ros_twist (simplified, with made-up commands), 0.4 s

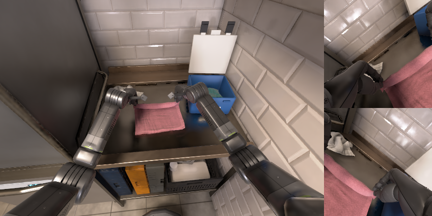R 642 -149 943, 22 9 -97, 97 12 23, 0, tips 14 41 125, 22 51 126, 2 49 125, -13 47 122, -27 49 110. L 642 84 940, 22 -8 -97, -97 11 -23, 0, tips 16 -41 125, 23 -54 127, 8 -51 127, -12 -47 122, -28 -49 110. Base. Head -6 46. Camera 74 -9 1475, 69 -7 -72, -10 -100 0

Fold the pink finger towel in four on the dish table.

right_twist: {linear: {x: -0.089, y: -0.009, z: -0.019}, angular: {x: -0.04, y: 0.15, z: -0.01}}
right_gripper: {position: 0.000}
right_thumb: {thumb_x: 0.000, thumb_y: 0.000, thumb_z: 0.000}
right_index: {index_x: 0.000, index_y: 0.000, index_z: 0.000}
right_middle: {middle_x: 0.000, middle_y: 0.000, middle_z: 0.000}
right_ring: {ring_x: 0.000, ring_y: 0.000, ring_z: 0.000}
right_little: {little_x: 0.000, little_y: 0.000, little_z: 0.000}
left_twist: {linear: {x: -0.090, y: -0.009, z: -0.016}, angular: {x: 0.04, y: 0.14, z: 0.04}}
left_gripper: {position: 0.000}
left_thumb: {thumb_x: 0.000, thumb_y: 0.000, thumb_z: 0.000}
left_index: {index_x: 0.000, index_y: 0.000, index_z: 0.000}
left_middle: {middle_x: 0.000, middle_y: 0.000, middle_z: 0.000}
left_ring: {ring_x: 0.000, ring_y: 0.000, ring_z: 0.000}
left_little: {little_x: 0.000, little_y: 0.000, little_z: 0.000}
cmd_vel: {linear: {x: 0.000, y: 0.000}, angular: {z: 0.000}}
head: {pan: 0.00, tilt: 0.00}
